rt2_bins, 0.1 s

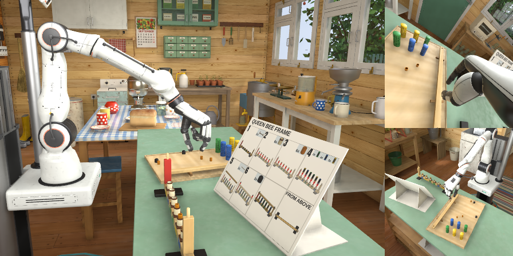R 595 -18 117, -1 -1 -100, 98 -19 -1, 11, tips 22 44 176, 22 90 178, 9 62 105, -14 57 94, -30 55 84. Base. Camera 386 -1229 486, 15 96 -23, 99 -15 1

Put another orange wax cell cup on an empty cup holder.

0 133 146 125 128 128 124 235 128 128 128 128 128 128 128 128 128 128 128 128 128 128 128 128 128 128
